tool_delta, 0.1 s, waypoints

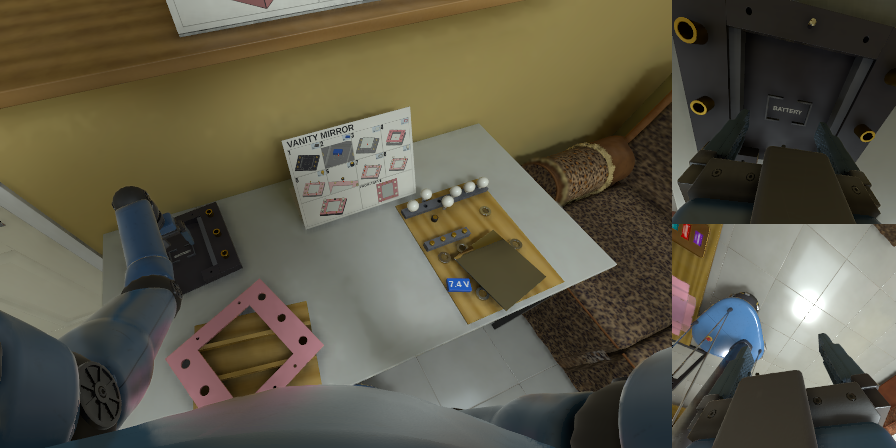R 511 767 -92, 0 100 0, 90 0 -44, 94. L -491 820 449, 0 100 0, 88 0 47, 94. Base. Camera 884, 0 84 54, 100 0 0

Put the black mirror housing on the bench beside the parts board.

R500500500499500499500 L502506539500500500500 B500500500
